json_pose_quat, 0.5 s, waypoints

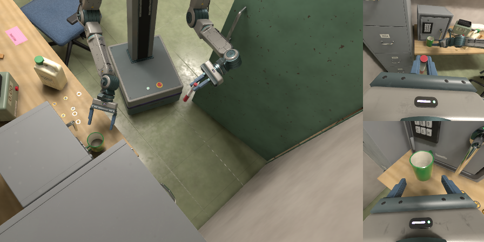R 569 -453 774, 70 -48 -53, -56 -83 0, 94. L 620 -24 1004, 18 -90 -39, -98 -19 0, 16. Camera 1104 -472 2057, -30 28 -91, 38 91 16
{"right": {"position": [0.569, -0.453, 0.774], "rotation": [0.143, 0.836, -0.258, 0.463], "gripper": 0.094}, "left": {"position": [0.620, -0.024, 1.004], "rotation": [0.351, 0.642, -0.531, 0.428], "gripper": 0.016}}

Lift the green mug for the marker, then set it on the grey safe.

{"right": {"position": [0.622, -0.487, 0.751]}, "left": {"position": [0.620, -0.024, 1.003], "gripper": 0.010}}
